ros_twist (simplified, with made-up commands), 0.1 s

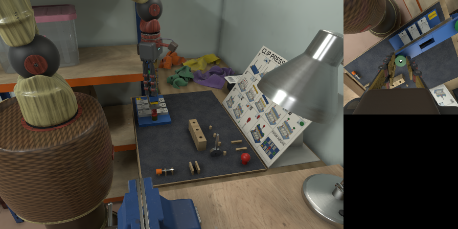R 367 107 127, 0 -1 -100, 46 89 -1, 29. Camera 309 -720 551, 13 83 -55, 99 -15 0

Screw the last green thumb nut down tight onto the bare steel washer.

twist: {linear: {x: 0.000, y: 0.000, z: 0.000}, angular: {x: 0.00, y: 0.00, z: -2.06}}
gripper: {position: 0.020}
